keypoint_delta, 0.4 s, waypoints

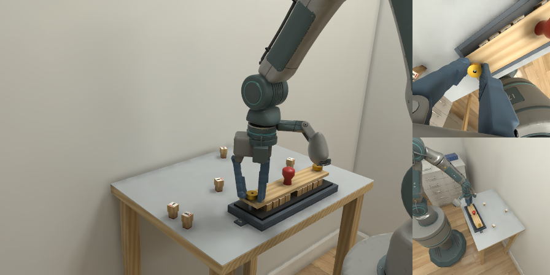R 129 432 815, 0 100 0, 99 0 -15, 25. Camera 494, 1 34 94, 100 -2 0

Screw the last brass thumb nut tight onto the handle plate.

R493500491534500510465500489
